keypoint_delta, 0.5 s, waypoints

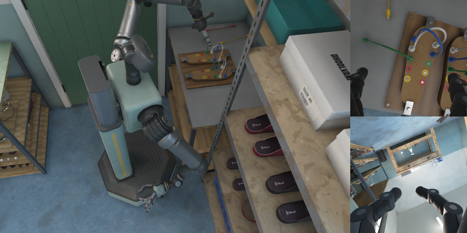R -138 1676 504, -94 7 -33, 30 -30 -91, 22, tips 0 -21 145, 23 103 129, 0 19 147, -23 103 129. L 226 1144 1314, 36 93 5, 35 -9 -93, 126, tips 0 74 145, 23 -102 130, 0 -74 147, -23 -102 129. Base. Camera 2089, 4 84 54, 100 -4 0

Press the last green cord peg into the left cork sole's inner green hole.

Rt500500500i500500500m500500500r500500500 L503495517538482560460517440t500486499i500499500m500517499r500500500 B500500500
